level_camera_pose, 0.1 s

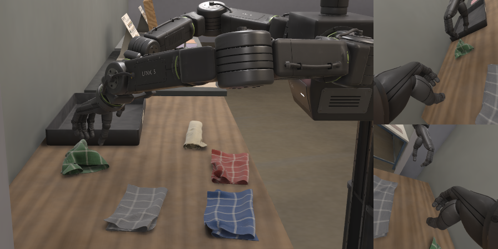R -192 357 1364, -12 98 -13, -67 -18 -72, 26, tips 12 20 104, 17 59 105, 3 59 105, -11 59 102, -23 61 92. L -204 358 1147, -13 98 12, 72 18 -67, 26, tips 13 -20 104, 18 -59 106, 3 -58 105, -11 -59 102, -24 -60 91. Base. Camera 570, 0 27 96, 100 -1 0
R452589591488598487433482428026t500500500i500500500m500500500r500500500l500500500 L449589537487598512572518433026t500500500i500500500m500500500r500500500l500500500 B500500500

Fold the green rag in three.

Rr500499500 L449589536487598512572518433026r500501500l500501500 B500495500
